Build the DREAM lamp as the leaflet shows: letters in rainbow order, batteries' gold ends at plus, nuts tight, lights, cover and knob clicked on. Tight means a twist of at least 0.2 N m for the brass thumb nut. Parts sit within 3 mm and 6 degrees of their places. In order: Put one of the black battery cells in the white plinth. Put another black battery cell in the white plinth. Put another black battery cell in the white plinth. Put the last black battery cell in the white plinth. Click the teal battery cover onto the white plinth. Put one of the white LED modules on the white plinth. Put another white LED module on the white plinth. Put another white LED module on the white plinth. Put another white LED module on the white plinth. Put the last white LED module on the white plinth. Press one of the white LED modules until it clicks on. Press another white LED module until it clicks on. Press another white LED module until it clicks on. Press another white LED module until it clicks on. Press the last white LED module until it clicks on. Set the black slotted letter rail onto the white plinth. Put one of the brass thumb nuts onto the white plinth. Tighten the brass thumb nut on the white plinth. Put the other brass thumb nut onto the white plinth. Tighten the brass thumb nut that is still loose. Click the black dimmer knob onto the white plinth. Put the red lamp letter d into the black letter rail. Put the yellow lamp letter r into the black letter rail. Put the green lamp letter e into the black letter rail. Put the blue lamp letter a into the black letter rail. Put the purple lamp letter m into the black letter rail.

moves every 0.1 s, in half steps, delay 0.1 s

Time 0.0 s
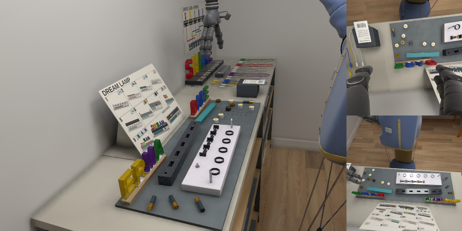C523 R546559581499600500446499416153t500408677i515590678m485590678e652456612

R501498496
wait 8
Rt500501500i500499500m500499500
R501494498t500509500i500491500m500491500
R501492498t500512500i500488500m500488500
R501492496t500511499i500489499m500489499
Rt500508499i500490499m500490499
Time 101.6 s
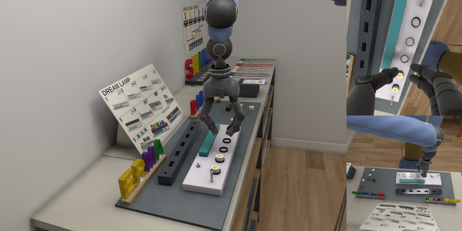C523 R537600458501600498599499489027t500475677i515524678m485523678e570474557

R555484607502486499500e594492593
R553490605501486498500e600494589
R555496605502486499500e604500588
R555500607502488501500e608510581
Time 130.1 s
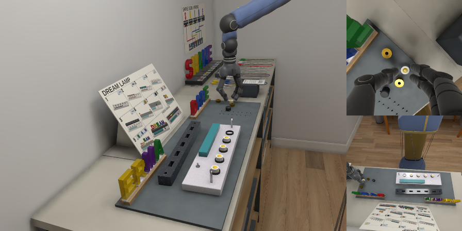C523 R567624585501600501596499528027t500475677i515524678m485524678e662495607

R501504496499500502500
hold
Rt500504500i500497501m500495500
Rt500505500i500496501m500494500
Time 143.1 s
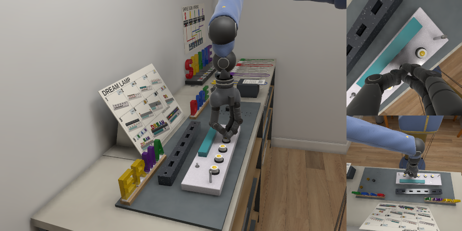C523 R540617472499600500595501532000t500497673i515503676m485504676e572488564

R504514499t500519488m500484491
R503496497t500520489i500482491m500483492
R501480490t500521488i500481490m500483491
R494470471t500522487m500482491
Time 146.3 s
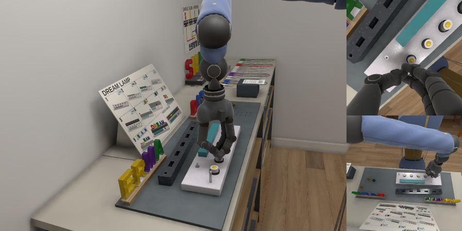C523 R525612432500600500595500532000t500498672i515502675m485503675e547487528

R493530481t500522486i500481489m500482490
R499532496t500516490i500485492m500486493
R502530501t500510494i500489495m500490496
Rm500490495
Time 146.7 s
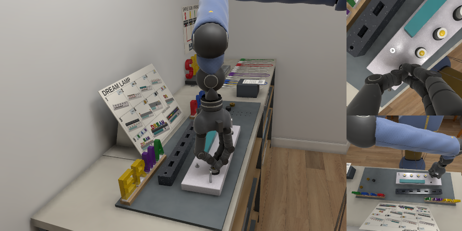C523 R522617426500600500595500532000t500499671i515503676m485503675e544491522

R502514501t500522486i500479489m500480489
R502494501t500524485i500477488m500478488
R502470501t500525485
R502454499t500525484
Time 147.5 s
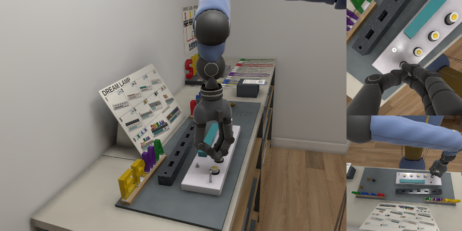C523 R523609426500600500595500532000t500498672i515502676m485503675e546485523

hold
Rt500521486i500480489m500481490
Rt500516489i500485491m500486492
Rt500511493i500489494m500490495
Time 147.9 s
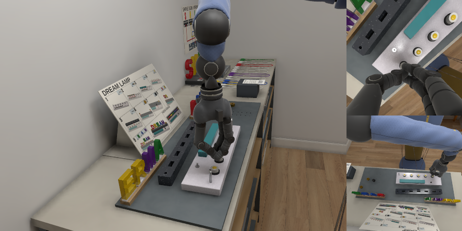C523 R522609426500600500595500532000t500499672i515502676m485503676e546485523

Rt500505496i500494497m500495497
Rt500500499i500498499m500500499
Rt500494501i500503501m500504501
Rt500493502i500505502m500506502
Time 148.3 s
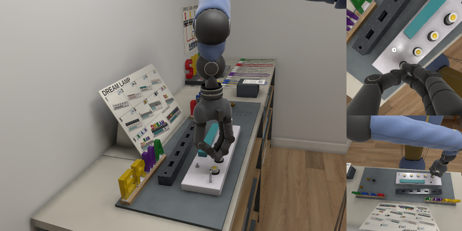C523 R522609426500600500595500532000t500497672i515503676m485504676e546485523

Rt500493502i500505502
Rt500494502m500505502
Rt500498501i500501501m500501501
Rt500514494i500489495m500489495
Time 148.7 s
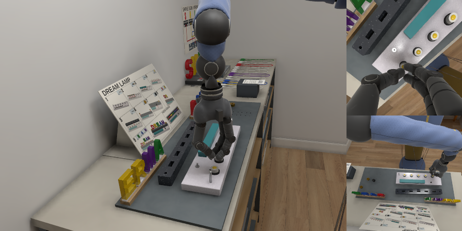C523 R522609426500600500595500532000t500490674i515508678m485509678e546485523

Rt500527485i500478488m500478488
Rt500496503i500503501m500501501
Rt500493504m500504503
hold
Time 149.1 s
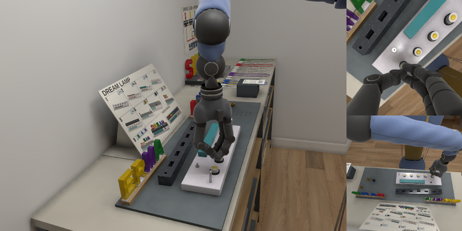C523 R522609426500600500595500532000t500494673i515506677m485506677e546485523

Rt500495501i500501500m500501500
Rt500508495i500491496m500492496
Rt500522487i500481490m500482490
Rt500531480i500474485m500475485
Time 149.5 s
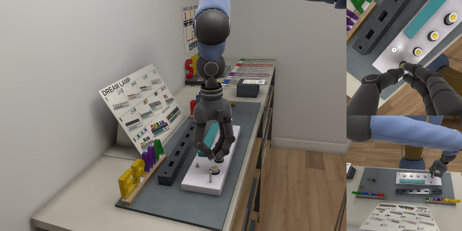C523 R522609426500600500595500532000t500492673i515504676m485505676e546485523

Rt500524485i500480489m500481489
Rt500517490i500485492m500486493
Rt500511494i500490495m500491496
Rt500506497i500494498m500495498
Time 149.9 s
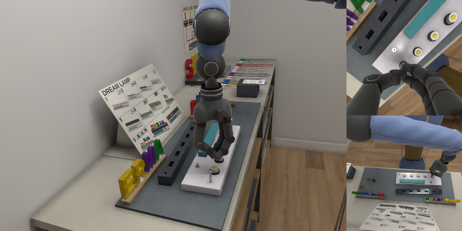C523 R522609426500600500595500532000t500495672i515503675m485503675e546485523

Rt500500499i500499500m500499500
Rt500495501i500503501m500504501
Rt500493502i500505502m500506502
hold
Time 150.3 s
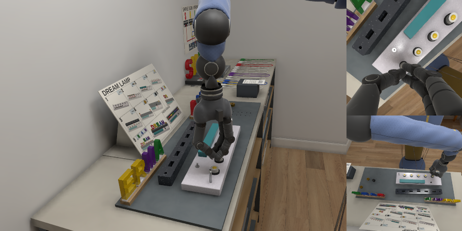C523 R522609426500600500595500532000t500492673i515504676m485505676e546485523

Rt500498501i500502501m500501501
Rt500514494i500489495m500488495
Rt500527485i500478488m500478489
Rt500528482i500476486m500476486
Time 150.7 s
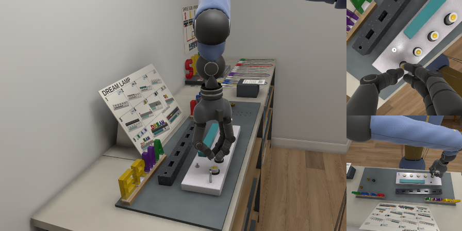C523 R522609426500600500595500532000t500493672i515504676m485504676e546485523

Rt500520488i500483491m500483491
Rt500514492i500488494m500488494
Rt500508496i500493497m500493497
Rt500503499i500497499m500497499
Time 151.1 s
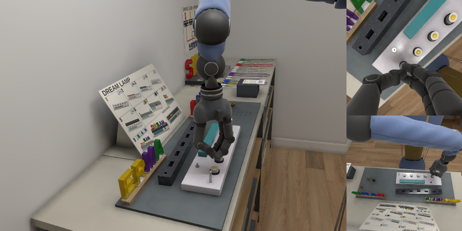C523 R522609426500600500595500532000t500495671i515503675m485503675e546485523

Rt500497501i500501501m500502501
Rt500492502i500505502m500506502
Rt500493502i500505502m500506502
hold
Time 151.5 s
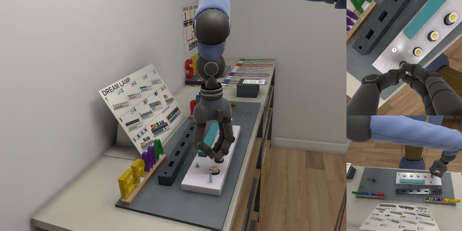C523 R522609426500600500595500532000t500492672i515504677m485505676e546485523

Rt500507498i500495498m500495498
Rt500521490i500483491m500483492
Rt500531481i500474485m500474485
Rt500524485i500480488m500480489
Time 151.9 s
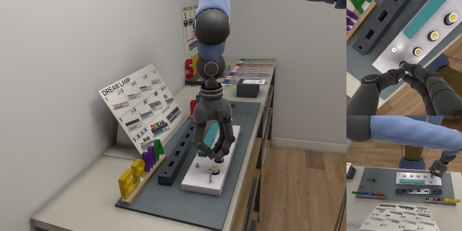C523 R522609426500600500595500532000t500493672i515504676m485504676e546485523

Rt500517490i500485492m500486492
Rt500511494i500490495m500490496
Rt500505497i500494497m500495498
Rt500500499i500499500m500499500
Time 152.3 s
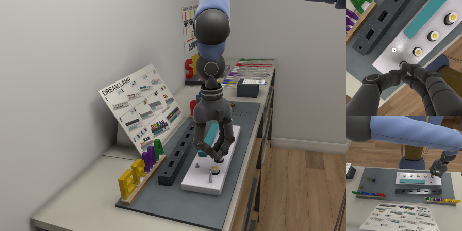C523 R522609426500600500595500532000t500495671i515503675m485503675e546485523

Rt500495502i500503502m500503502
Rt500492503i500506502m500506502
Ri500505502m500506502
Rt500499501i500501500m500501500
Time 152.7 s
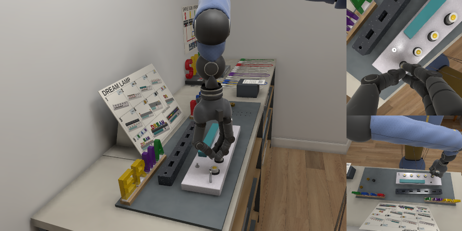C523 R522609426500600500595500532000t500489673i515507677m485507677e546485523

Rt500516493i500487494m500488494
Rt500529484i500477487m500477488
Rt500528483i500476487m500477487
Rt500520488i500482491m500483491
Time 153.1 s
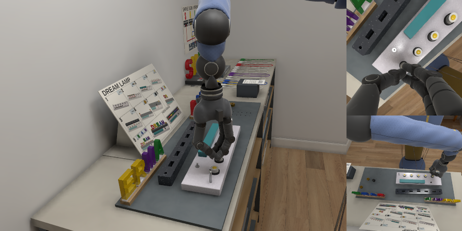C523 R522609426500600500595500532000t500495671i515503675m485503675e546485523

Rt500514492i500487494m500488494
Rt500509495i500492496m500492497
Rt500503498i500496498m500496499
Rt500498500i500501500m500501500
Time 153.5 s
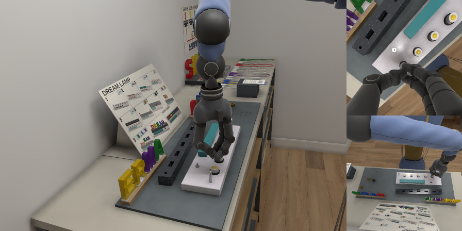C523 R522609426500600500595500532000t500495672i515503676m485504676e546485523

Rt500493502i500505502m500505502
Rt500492502i500506502m500506502
Rt500493502m500505502
Rt500503499i500497499m500497499
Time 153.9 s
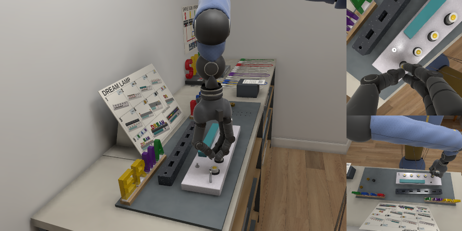C523 R522609426500600500595500532000t500489673i515507677m485507677e546485523

Rt500519492i500484493m500485493
Rt500531483i500475487m500475487
Rt500527483i500477487m500478487
Rt500520488i500483490m500483491
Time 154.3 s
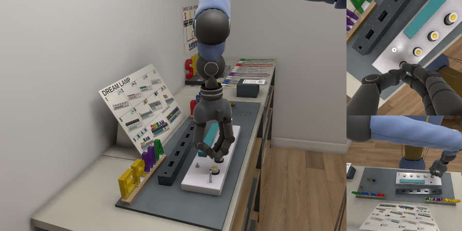C523 R522609426500600500595500532000t500495671i515503676m485503675e546485523

Rt500514492i500487493m500488494
Rt500508495i500492496m500492496
Rt500503498i500496498m500497498
Rt500498500i500501500m500501500
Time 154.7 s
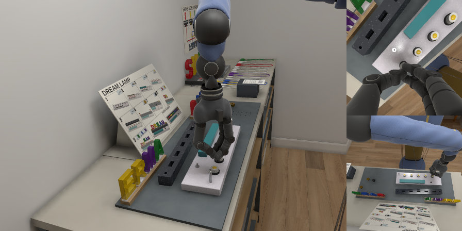C523 R522609426500600500595500532000t500495671i515503676m485503675e546485523

Rt500493502i500505502m500505502
Rt500492503i500506503m500506503
hold
Rt500503499i500497499m500498499
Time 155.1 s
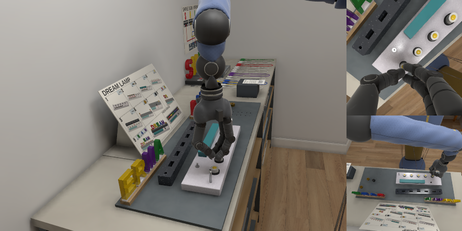C523 R522609426500600500595500532000t500489673i515507677m485507677e546485523

Rt500519491i500484492m500485492
Rt500530483i500474486m500475486
Rt500527484i500477487m500478488
Rt500519488i500483490m500483491
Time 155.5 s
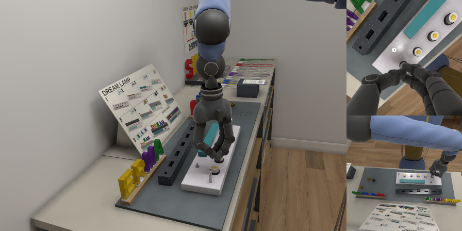C523 R522609426500600500595500532000t500496671i515502675m485503675e546485523

Rt500513492i500487493m500488494
Rt500508495i500492496m500492496
Rt500503498i500496498m500497499
Rt500498501i500501501m500501501
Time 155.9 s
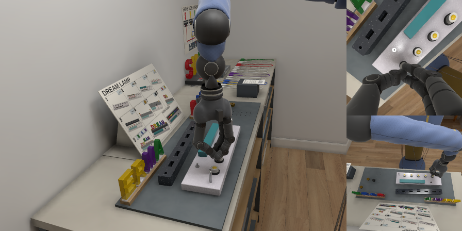C523 R522609426500600500595500532000t500495671i515503676m485503675e546485523

Rt500492503i500505502m500505503
Rt500492503i500506502m500506502
Rm500505502
Rt500502499i500498499m500499499
